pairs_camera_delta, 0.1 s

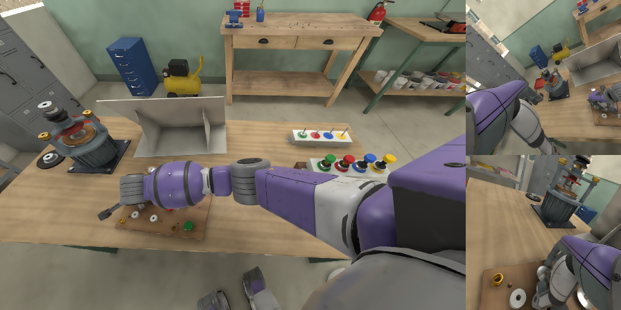R -349 163 568, -12 68 72, -68 -59 44, 19, tips 16 23 107, 17 70 108, 6 44 74, -10 40 66. L -456 76 114, 0 60 80, 41 73 -55, 96, tips 15 12 123, 21 -106 124, 4 -106 125, -12 -107 122. Base. Head -24 53. Camera 566, 0 -60 -80

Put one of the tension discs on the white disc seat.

R: grip=-3 thumb thumb_x=+0 thumb_y=+1 thumb_z=+0 index index_x=+1 index_y=-5 index_z=+0 middle middle_x=+0 middle_y=+0 middle_z=-1 ring ring_x=+0 ring_y=+0 ring_z=+0 | L: position x=+0 y=+0 z=+0 | base forward=+0 left=+0 turn_left=+0.0 | head pan=-0.1 tilt=+0.0
